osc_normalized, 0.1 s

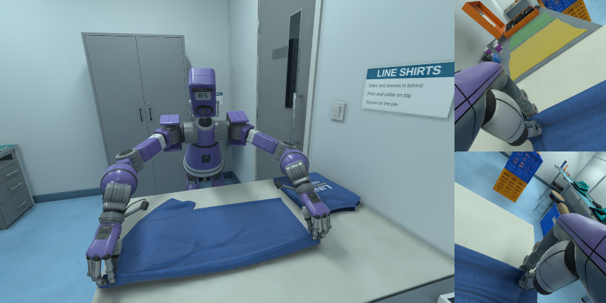R 782 -338 850, 20 -4 -98, 97 -15 20, 0, tips 14 37 125, 22 52 126, 1 52 126, -12 47 122. L 754 281 850, 21 3 -98, -97 -10 -21, 0, tips 16 -37 124, 22 -52 126, 4 -52 126, -12 -47 122. Base. Camera 1284 -113 1334, -94 19 -30, 20 98 -2

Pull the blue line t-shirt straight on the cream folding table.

[0.002, 0.001, -0.006, 0.000, 0.000, 0.000, 1.00, 0.000, 0.000, 0.000, 0.000, 0.000, 0.000, 0.000, 0.000, 0.000, 0.000, 0.000, 0.000, 0.003, -0.002, -0.001, 0.000, 0.000, 0.000, 1.00, 0.000, 0.000, 0.000, 0.000, 0.000, 0.000, 0.000, 0.000, 0.000, 0.000, 0.000, 0.000, 0.000, 0.000, 0.000]
